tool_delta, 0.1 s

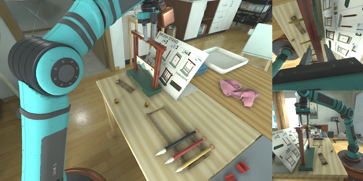R 72 253 706, 7 99 -12, 86 0 51, 42. Camera 571, 0 67 74, 100 1 0

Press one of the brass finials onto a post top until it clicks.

R495496455499500496500
